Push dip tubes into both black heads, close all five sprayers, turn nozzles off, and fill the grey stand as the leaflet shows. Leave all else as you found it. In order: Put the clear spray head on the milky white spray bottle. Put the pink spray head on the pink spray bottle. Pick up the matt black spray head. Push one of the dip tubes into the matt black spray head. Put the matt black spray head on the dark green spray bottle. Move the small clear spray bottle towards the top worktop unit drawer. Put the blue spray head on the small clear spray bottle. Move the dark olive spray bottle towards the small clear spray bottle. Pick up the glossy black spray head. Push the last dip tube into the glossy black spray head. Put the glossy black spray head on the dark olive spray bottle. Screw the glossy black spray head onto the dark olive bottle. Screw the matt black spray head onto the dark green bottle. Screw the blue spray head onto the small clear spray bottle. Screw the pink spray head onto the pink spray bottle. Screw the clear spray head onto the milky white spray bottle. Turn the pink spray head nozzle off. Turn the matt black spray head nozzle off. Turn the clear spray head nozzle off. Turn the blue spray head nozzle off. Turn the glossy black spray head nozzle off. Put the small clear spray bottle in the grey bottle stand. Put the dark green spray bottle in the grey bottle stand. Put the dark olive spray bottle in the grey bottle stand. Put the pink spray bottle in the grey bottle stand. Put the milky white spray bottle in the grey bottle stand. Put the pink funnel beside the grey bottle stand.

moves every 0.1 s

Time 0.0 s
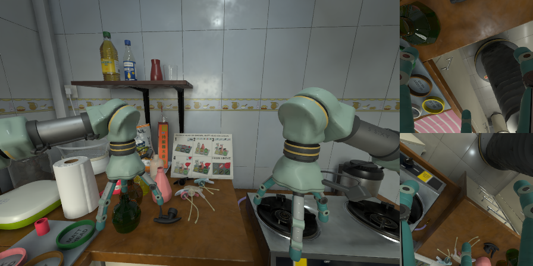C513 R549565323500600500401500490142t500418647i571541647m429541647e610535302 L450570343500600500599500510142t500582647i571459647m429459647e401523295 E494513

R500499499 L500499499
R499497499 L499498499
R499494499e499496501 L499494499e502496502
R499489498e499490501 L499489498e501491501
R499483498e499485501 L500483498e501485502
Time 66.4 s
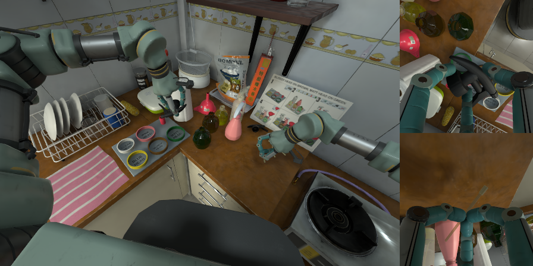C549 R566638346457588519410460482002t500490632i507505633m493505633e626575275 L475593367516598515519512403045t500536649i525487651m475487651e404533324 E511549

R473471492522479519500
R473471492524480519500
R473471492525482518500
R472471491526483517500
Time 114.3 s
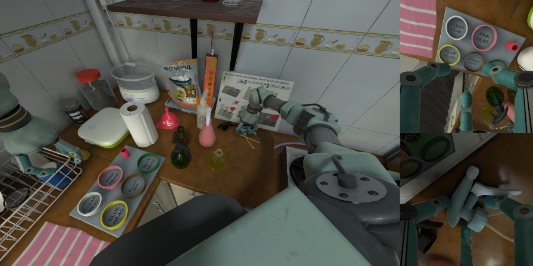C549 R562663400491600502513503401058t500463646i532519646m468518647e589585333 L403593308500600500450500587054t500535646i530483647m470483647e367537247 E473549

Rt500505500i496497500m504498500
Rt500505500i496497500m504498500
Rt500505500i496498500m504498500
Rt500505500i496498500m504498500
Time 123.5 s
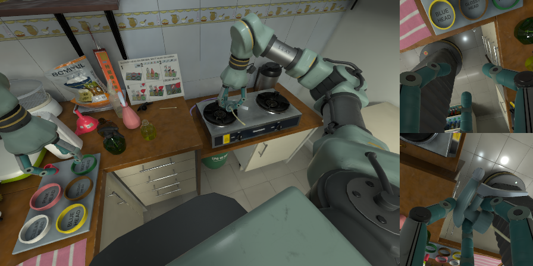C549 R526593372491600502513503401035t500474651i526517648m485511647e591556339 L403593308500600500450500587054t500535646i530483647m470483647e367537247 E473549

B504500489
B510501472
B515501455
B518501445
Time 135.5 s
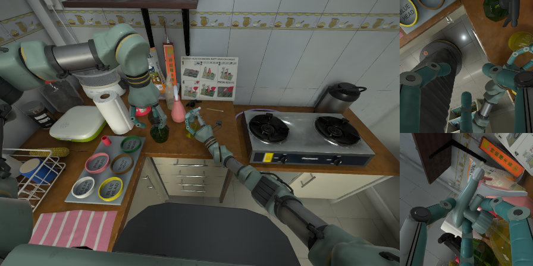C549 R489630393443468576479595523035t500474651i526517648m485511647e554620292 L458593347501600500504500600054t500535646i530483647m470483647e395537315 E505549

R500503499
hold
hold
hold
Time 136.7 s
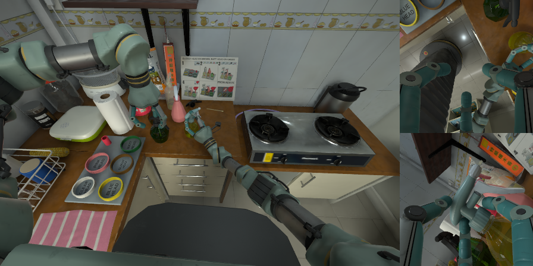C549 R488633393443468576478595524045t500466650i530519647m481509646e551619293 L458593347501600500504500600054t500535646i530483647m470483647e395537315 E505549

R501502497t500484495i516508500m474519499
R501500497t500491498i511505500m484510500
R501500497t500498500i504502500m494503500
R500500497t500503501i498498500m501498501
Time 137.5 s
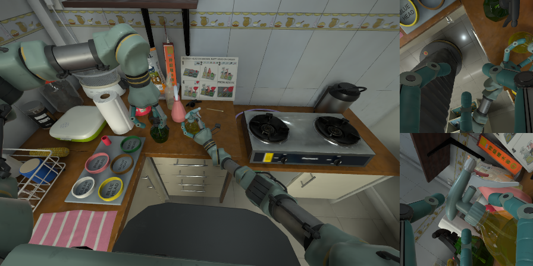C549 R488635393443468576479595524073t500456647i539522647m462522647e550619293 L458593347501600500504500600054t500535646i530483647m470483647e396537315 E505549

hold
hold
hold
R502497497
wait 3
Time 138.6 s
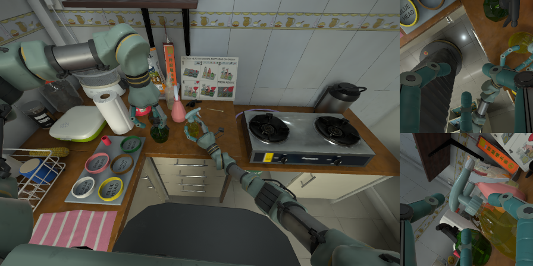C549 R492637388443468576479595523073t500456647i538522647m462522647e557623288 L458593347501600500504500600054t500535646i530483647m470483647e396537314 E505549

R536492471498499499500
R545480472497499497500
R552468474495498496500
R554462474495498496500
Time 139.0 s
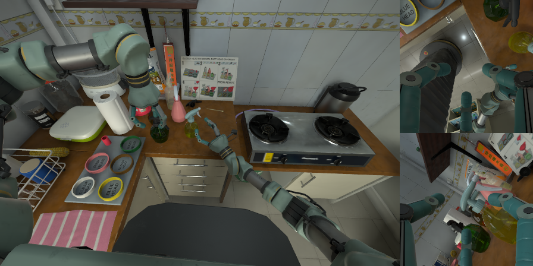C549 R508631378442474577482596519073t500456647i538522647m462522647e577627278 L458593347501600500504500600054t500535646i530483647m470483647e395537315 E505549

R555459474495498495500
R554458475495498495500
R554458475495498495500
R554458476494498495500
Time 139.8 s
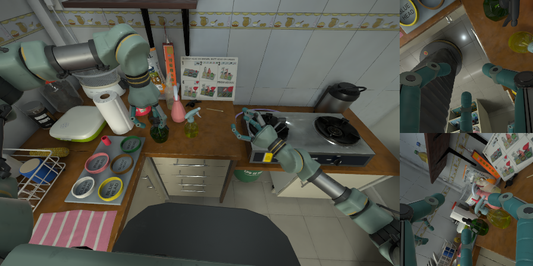C549 R544605363437492577493600505073t500456647i538522647m462522647e619609260 L458593347501600500504500600054t500535646i530483647m470483647e395537315 E505549

R554458477494499496500
R552460478494499495500
R537470483e533439488
R520483490e517464494
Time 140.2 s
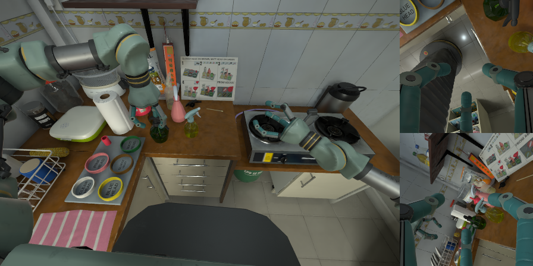C549 R560593357436499577498600499073t500456647i538522647m462522647e635585253 L458593347500600500504500600054t500535646i530483647m470483647e395537315 E505549

Re505488499
hold
hold
hold
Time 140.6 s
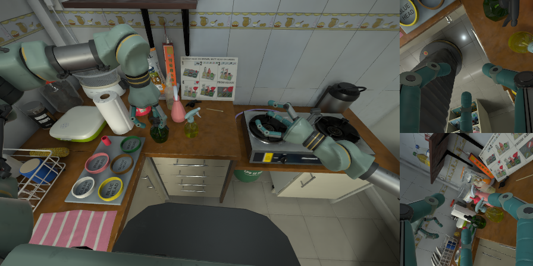C549 R561593356436500576498600499073t500456647i538522647m462522647e637582252 L458593347500600500504500600054t500535646i530483647m470483647e395537315 E505549

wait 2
R497499498
hold
R496500498
hold
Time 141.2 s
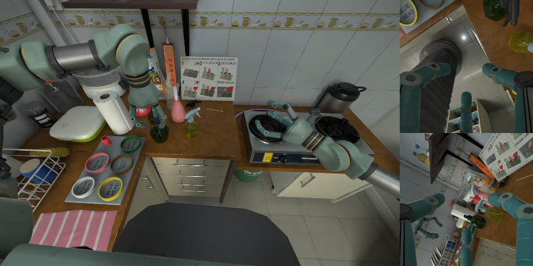C549 R561593356436500576498600499073t500456647i538522647m462522647e637583252 L458593347500600500504500600054t500535646i530483647m470483647e395537315 E505549

hold
hold
R499498499 B501500499
B507499490
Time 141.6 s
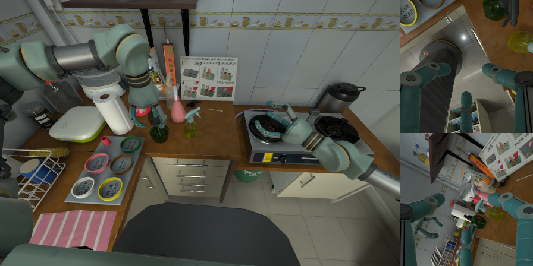C549 R561593356436500576498600499073t500456647i538522647m462522647e637584253 L458593347500600500504500600054t500535646i530483647m470483647e395537315 E505549

B518497475
B529495460
B536493451
B538492449
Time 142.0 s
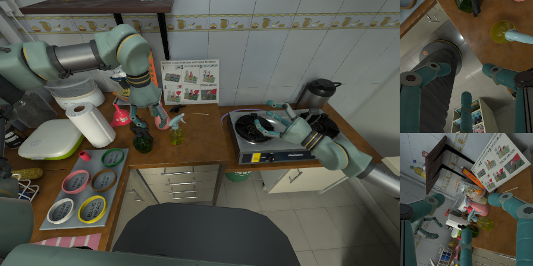C549 R561593357436500577498600499073t500456647i538522647m462522647e636583254 L458593348501600500504500600054t500535646i530483647m470483647e394537312 E505549

B534493454
B525496466
B512498483
hold
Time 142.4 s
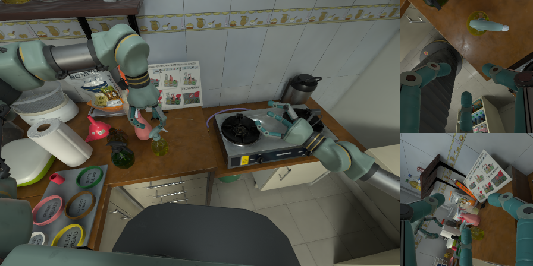C549 R560594354435500576498600498073t500456647i538522647m462522647e635583248 L457594345500600500504500600054t500535646i530483647m470483647e393537311 E505549

hold
R495497496500500500500
hold
hold
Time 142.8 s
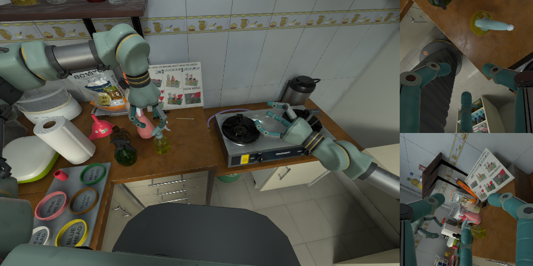C549 R561593357435500576498600499073t500456647i538522647m462522647e637583254 L458593348501600501504499600054t500535646i530483647m470483647e395537316 E505549

hold
hold
hold
hold
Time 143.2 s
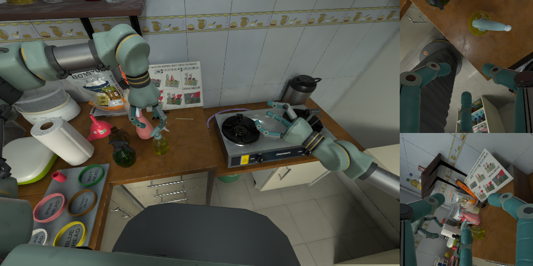C549 R560593356435500576498600499073t500456647i538522647m462522647e636583252 L458593347500600500504500600054t500535646i530483647m470483647e395537314 E505549

hold
hold
hold
L482507509500498500500t500501500i501500500m499499500
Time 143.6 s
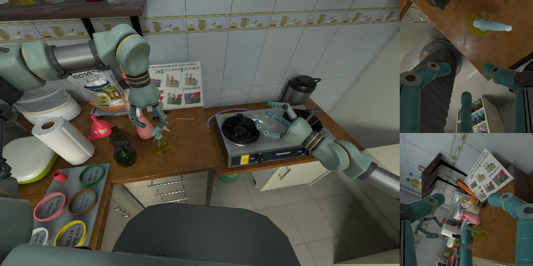C549 R561593356435500576498600499073t500456647i538522647m462522647e637583252 L458593347500600500504500600054t500535646i530483647m470483647e395537315 E505549

L464515516500497500500
L449521522500496500500
L445523523500496500500
L444523524500495500500
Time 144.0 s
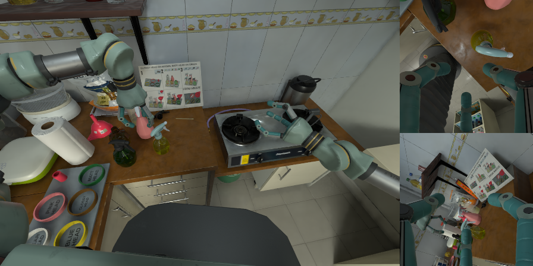C549 R560593356435500576498600499073t500456647i538522647m462522647e637583252 L445599354501600500500500600056t500536646i531483647m469482647e388541310 E505549

L445523525500495500500
L446523525501495500500
L446523525501495501500
L446523525501495501500
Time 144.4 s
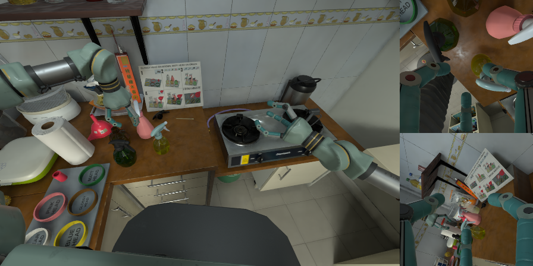C549 R561593356435500576498600499073t500456647i538522647m462522647e637583252 L426608363501600500494500600056t500536646i531483647m469482647e383545306 E505549

L446523525500495501500
L445523524500495500500
L445523524500496500500
L445523524501496501500
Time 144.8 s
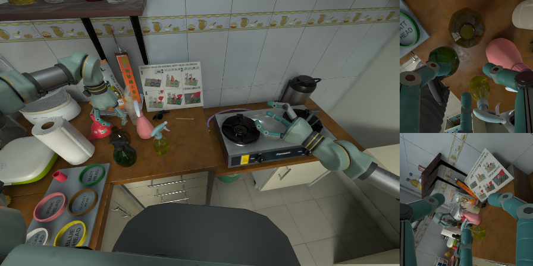C549 R561593356435500576498600499073t500456647i538522647m462522647e637583252 L406617373501600499488501599056t500536646i531483647m469482647e382549306 E505549

L449522523501496501500
L464515516
hold
hold
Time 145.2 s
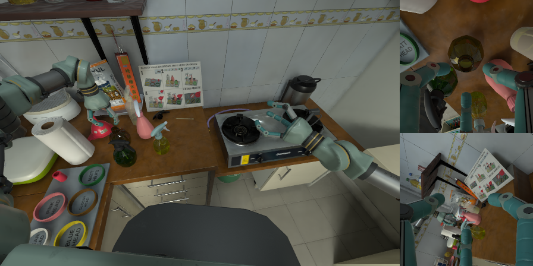C549 R561593356435500576498600499073t500456647i538522647m462522647e637583252 L395622378500600499485501599056t500536646i531483647m469482647e385553308 E505549

hold
hold
L500498499500499500500
hold
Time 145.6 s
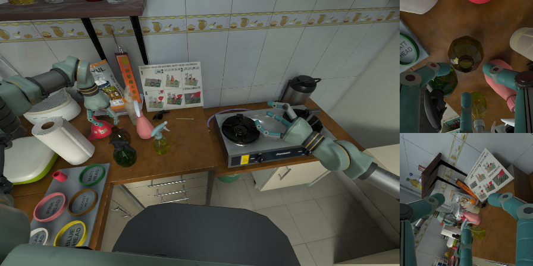C549 R561593356435500576498600499073t500456647i538522647m462522647e637583252 L394622378500600500484500599056t500536646i531483647m469482647e385553308 E505549

hold
hold
L502512497
L503524496
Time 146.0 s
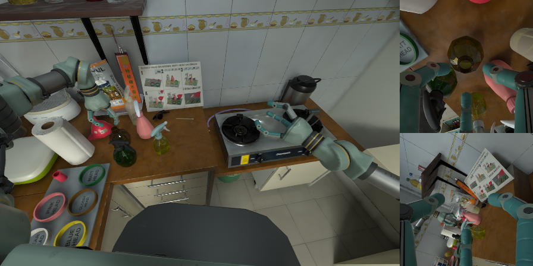C549 R561593356435500576498600499073t500456647i538522647m462522647e637583252 L394624378500600500484500599056t500536646i531483647m469482647e385553308 E505549

L503532496
L502531498
L501526498
L500520498
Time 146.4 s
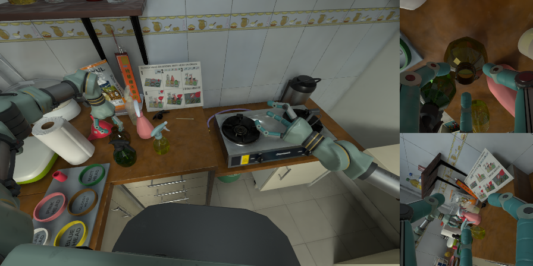C549 R561593356435500576498600499073t500456647i538522647m462522647e637583252 L395634377500600499484501599056t500536646i531483647m469482647e386559309 E505549

hold
L500504498501500500500
hold
hold
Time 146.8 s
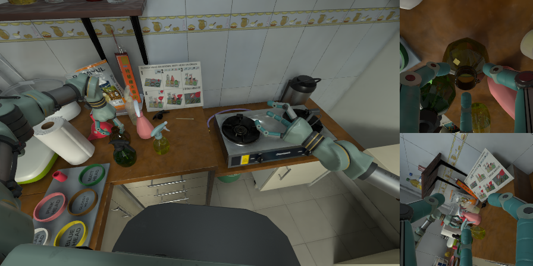C549 R561593356435500576498600499073t500456647i538522647m462522647e637583252 L395637377500600500484500599056t500536646i531483647m469482647e386561309 E505549

hold
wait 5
Lt500495500i495502500m504503500
hold
Li495503500m504503500
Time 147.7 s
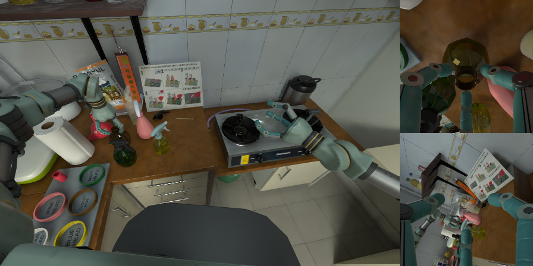C549 R561593356435500576498600499073t500456647i538522647m462522647e637583252 L395637377500600500484500599048t500532646i527484647m472484647e386561309 E505549

Lt500496500i495503500m505502500
Lt500496500i495503500m505502500
Lt500496500i495503500m505502500
Lt500496500i495503500m504503500
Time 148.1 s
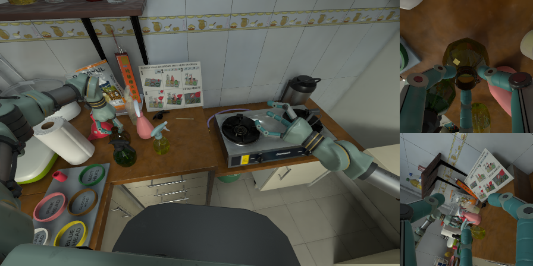C549 R561593356435500576498600499073t500456647i538522647m462522647e637583252 L395637377500600500484500599036t500527646i522488647m477487647e386561309 E505549

Lt500496500i495503500m504503500
Lt500496500i495503500m504503500
Lt500496500i499500499m505503500
Lt500496500i500500499m505503500
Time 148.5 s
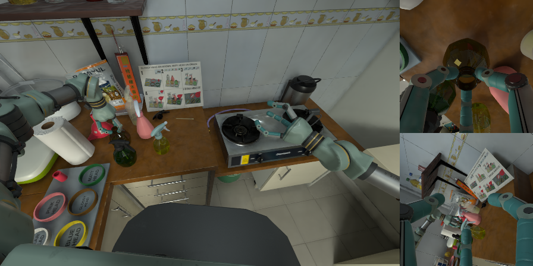C549 R561593356435500576498600499073t500456647i538522647m462522647e637583252 L395637377500600500484500599028t500523647i519489647m482489647e386561309 E505549

L501499499t500499500i497502499m501501499
Lt500495498i489506496m507504496
Lt500491496i484509493m512507493
Lt500490495i484509492m513508493
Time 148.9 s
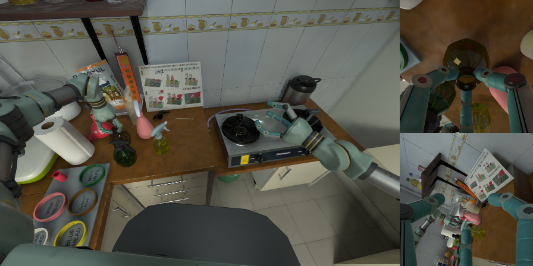C549 R561593356435500576498600499073t500456647i538522647m462522647e637583252 L395637377500600500484500599025t500521646i517490647m483490646e386561309 E505549

hold
Lt500491496m513507494
Li486509493
hold
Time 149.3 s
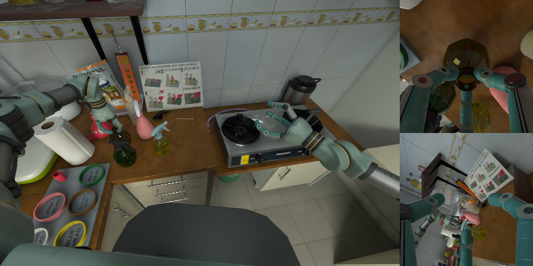C549 R561593356435500576498600499073t500456647i538522647m462522647e637583252 L395637377500600500484500599025t500521646i517490647m483491646e386561309 E505549

hold
L500487499
L500475499
L500465499t500490496i485509492m514507493
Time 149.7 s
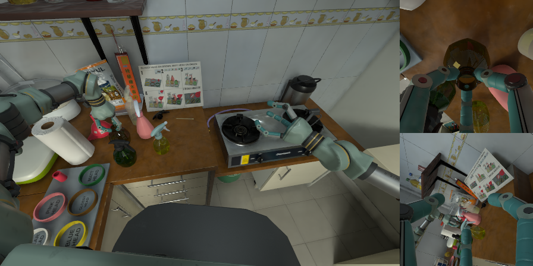C549 R561593356435500576498600499073t500456647i538522647m462522647e637583252 L395633377500600500484500599025t500521646i517490647m483491646e386559308 E505549

L501459498t500488495i483510491m516508492
L501450497t500487494i481511489m518509490
L501440498t500486494i481512489m519509490
L500433498
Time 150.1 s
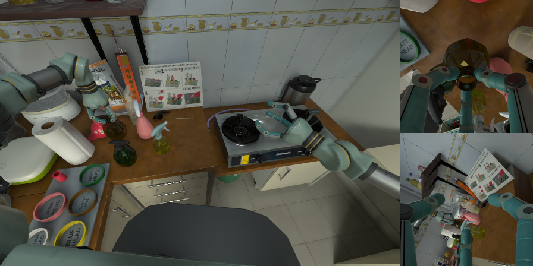C549 R561593356435500576498600499073t500456647i538522647m462522647e637583252 L395616377500600500484500599024t500521646i517490646m483491646e384551307 E505549

L501430498
L502430498
L506430499
L515434500
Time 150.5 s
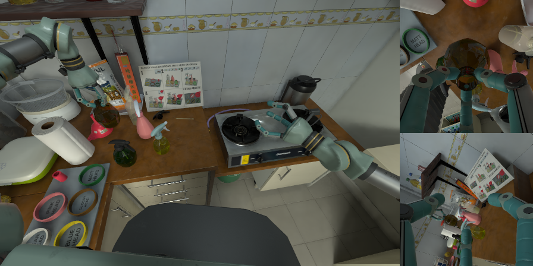C549 R561593356435500576498600499073t500456647i538522647m462522647e637583252 L396593377500600500484500599024t500521646i518490647m483490646e385539307 E505549

L526440501
L542453503
L554467504
R500499498 L563481505
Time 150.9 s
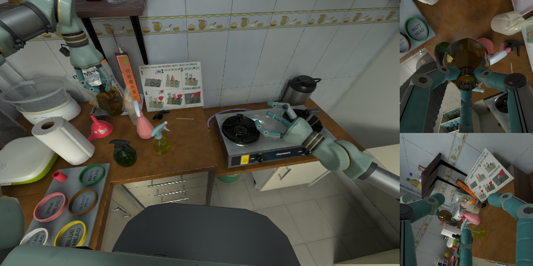C549 R561593356435500576498600499073t500456647i538522647m462522647e637583252 L410579379500600500484500599024t500521646i518490647m484490646e391530310 E505549

L567491506
L568496506
L568498506
L568498506
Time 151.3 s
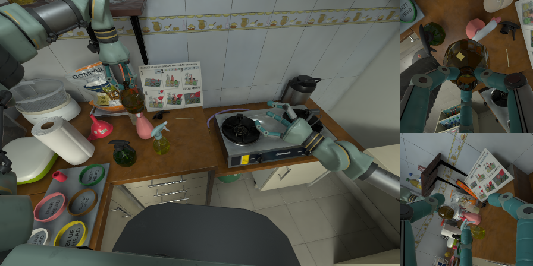C549 R560593356435500576498600499073t500456647i538522647m462522647e637583252 L430578381500600500484500599024t500521646i518491647m484490646e402528316 E505549

L568498506
L568498505
L567499505
L567500505
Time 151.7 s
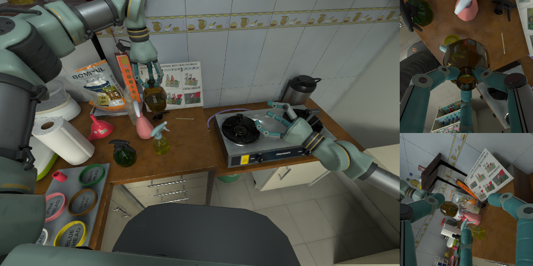C549 R560593356435500576498600499073t500456647i538522647m462522647e637583252 L453578384500600500484500599024t500521646i518491646m484490646e417528323 E505549

L565504506
L561515505
L553529504
L538544503
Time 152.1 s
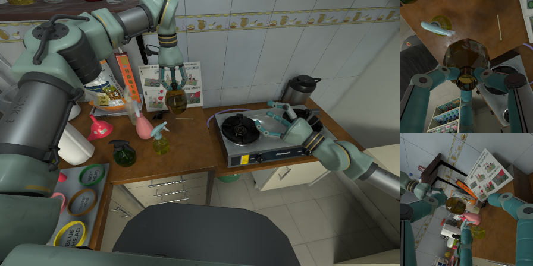C549 R560593356435500576498600499073t500456647i538522647m462522647e636583252 L476584387500600500484500599024t500521646i518490647m484490646e433530328 E505549

L523555501
L510562500
L503565498
L499566498
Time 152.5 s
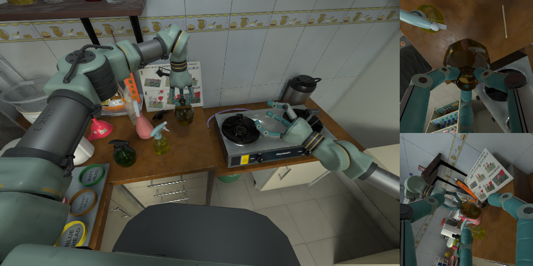C549 R560593356435500576498600499073t500456647i538522647m462522647e636583252 L480606387500600500484500599024t500521646i518491647m484490646e437543330 E505549

L499565498
L499563498i480510489m517509490
L500559497
L499549498
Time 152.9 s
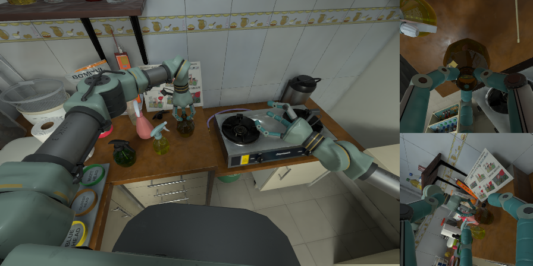C549 R560593356435500576498600499073t500456647i538522647m462522647e636583252 L480628387500600500484500599024t500521646i517490646m483491646e438557331 E505549

L498536498
L498523498
L498514498
hold
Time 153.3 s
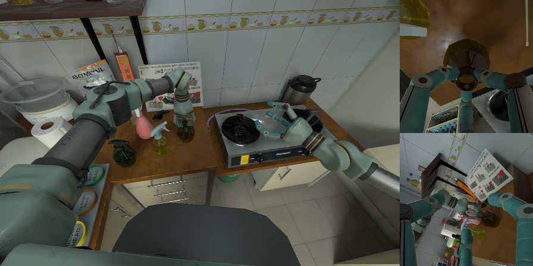C549 R560593356435500576498600499073t500456647i538522647m462522647e636583252 L480637387500600500484500599024t500521646i517490647m483491646e439564330 E505549

hold
hold
hold
hold
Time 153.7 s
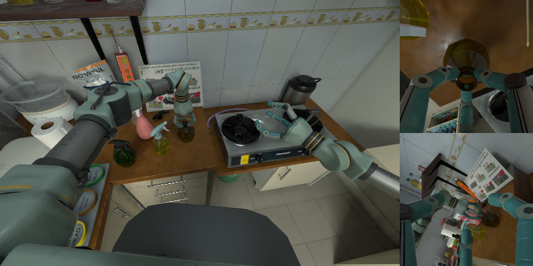C549 R560593356435500576498600499073t500456647i538522647m462522647e636583252 L480637387500600500484500599024t500521646i517490646m483490646e439564330 E505549

L498498498
hold
hold
L498499498
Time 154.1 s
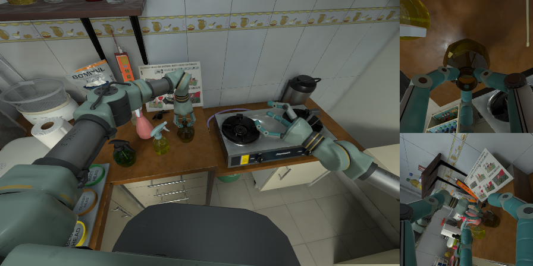C549 R560593356435500576498600499073t500456647i538522647m462522647e636583252 L480637387500600500484500599024t500521646i517490646m483490646e439564330 E505549

Li481512489m518509490
hold
hold
Lt500493497i490506496m509505496
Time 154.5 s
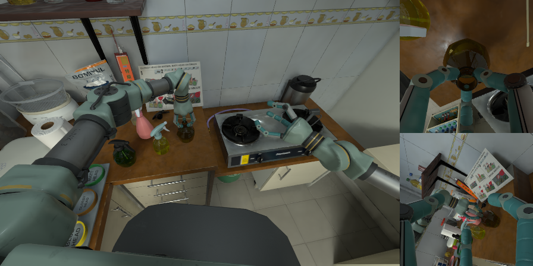C549 R560593356435500576498600499073t500456647i538522647m462522647e636583252 L480637387500600500484500599024t500521646i517490646m483490646e439564330 E505549

L498499498t500499500i499500500m501500500
Lt500502500i501499500m499499500
Lt500503500i502499500m498499500
Lt500504500i503498500m497498500
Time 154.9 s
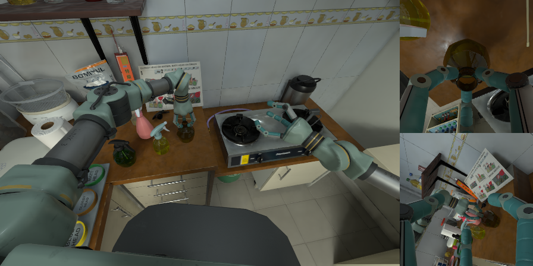C549 R560593356435500576498600499073t500456647i538522647m462522647e636583252 L480637387500600500484500599030t500524646i519489647m480489647e439564330 E505549

Lt500508500i508496500m493495500
Lt500510500i511494500m489493500
Lm491495500
hold
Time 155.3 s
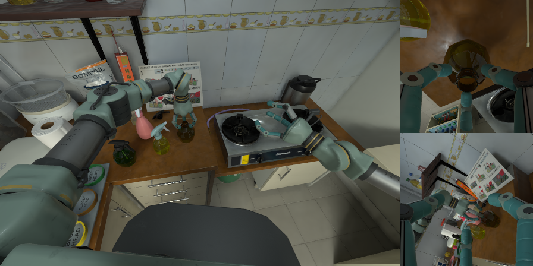C549 R560593356435500576498600499073t500456647i538522647m462522647e636583252 L480637387500600500484500599052t500534646i529483647m471483647e439564330 E505549

hold
hold
hold
L499486498t500501501i501500500
L499472498
